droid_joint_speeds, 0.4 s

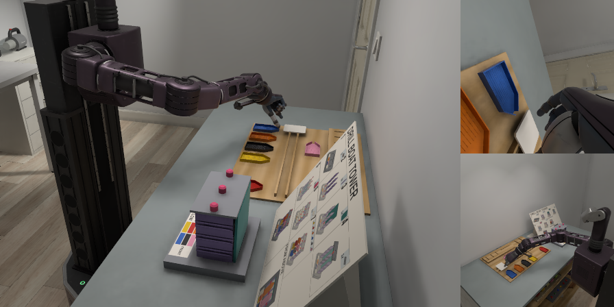R joints 81 1 -92 74 70 -38 -31, 546 212 883, 54 10 -84, -16 99 1, 43, tips 12 1 104, 12 78 105, 5 36 62, -9 34 55, -18 33 50. Torso joints 599. Base. Camera 874 -1010 1419, -34 82 -47, 92 39 1

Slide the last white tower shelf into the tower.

[-0.06, -0.27, 0.03, -0.42, 0.20, 0.01, -0.28, 0.46, 0.000, 0.000, 0.000, 0.000, 0.000, 0.000, 0.000, 0.000, 0.000, 0.000, 0.000, 0.000, 0.000, 0.000, 0.000, 0.000, 0.000, 0.000, 0.000]
